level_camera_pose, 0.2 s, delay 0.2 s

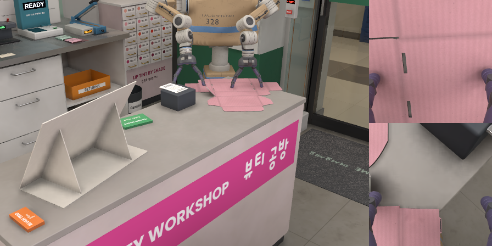R 24 728 2050, 10 89 -44, -99 11 1, 126, tips 0 -72 147, 0 74 146. L 318 759 2128, 1 99 -14, -100 0 -5, 126, tips 0 75 146, 0 -74 147. Base. Camera 775, 0 41 91, 100 0 0
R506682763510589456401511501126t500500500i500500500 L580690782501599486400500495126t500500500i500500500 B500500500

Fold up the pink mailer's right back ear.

R516681762511589457401511496126t500491496 L580691782504599486400503494117t500496502i500504502
